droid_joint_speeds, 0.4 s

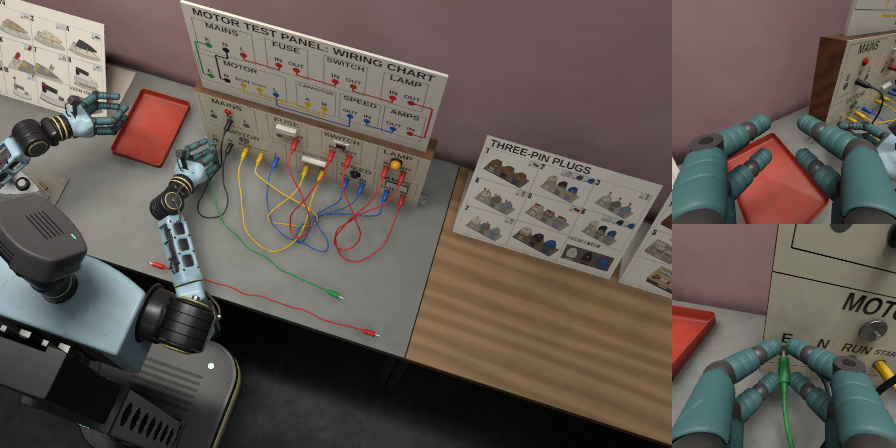R joints 8 -6 -36 93 -54 -49 133, 587 -23 64, 96 -6 -29, 0 -98 21, 3, tips 18 -10 131, 19 9 131, -19 11 132, -19 -11 132. L joints 10 51 -11 124 57 -38 90, 552 179 210, 78 -55 -30, -57 -82 -1, 23, tips 19 19 131, 19 -19 131, -19 -20 131, -19 20 131. Torso joints 663. Base. Camera -168 -596 1682, 38 10 -92, 32 -95 2

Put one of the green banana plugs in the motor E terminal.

[0.03, 0.00, 0.00, -0.02, 0.02, -0.01, 0.00, 0.98, 0.000, 0.000, 0.000, 0.000, 0.000, 0.000, 0.000, -0.003, -0.003, 0.000, 0.003, -0.003, 0.01, 0.00, 0.00, -0.01, 0.00, 0.00, 0.00, 0.80, 0.000, 0.000, 0.000, 0.000, 0.000, 0.000, 0.000, 0.000, 0.000, 0.000, 0.000, 0.000, 0.000, 0.000, 0.000, 0.000]
